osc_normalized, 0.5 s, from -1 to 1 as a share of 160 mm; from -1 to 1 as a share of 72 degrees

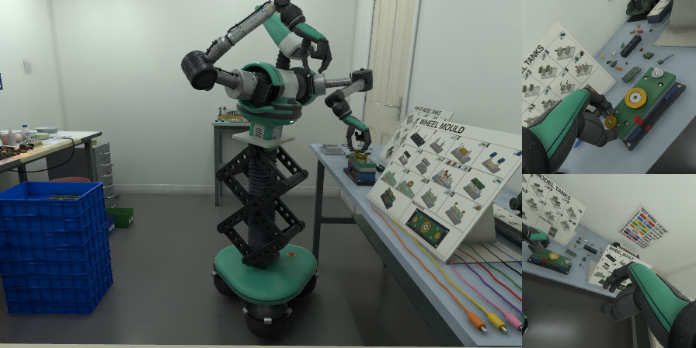R 334 -344 1202, 1 0 -100, 97 26 1, 24, tips 15 27 125, 23 66 126, 6 67 125, -10 40 66, -21 39 59. L 416 -24 904, 1 0 -100, -98 -21 -1, 24, tips 15 -27 125, 23 -66 125, 6 -66 125, -10 -40 66, -21 -39 60. Base. Camera 743 -1418 1164, -47 84 -26, 87 49 2

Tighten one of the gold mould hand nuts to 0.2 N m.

[0.000, 0.000, 0.000, 0.000, 0.000, 0.000, 0.50, 0.000, 0.000, 0.000, 0.000, 0.000, 0.000, 0.000, 0.000, 0.000, 0.000, 0.000, 0.000, 0.000, 0.000, 0.000, 0.006, 0.003, -0.003, 0.009, -0.002, -0.497, 0.93, 0.023, -0.206, -0.089, -0.012, 0.092, -0.032, -0.007, 0.096, -0.043, 0.000, 0.000, -0.019, 0.005, -0.001, -0.020, 0.000, 0.000, 0.000]
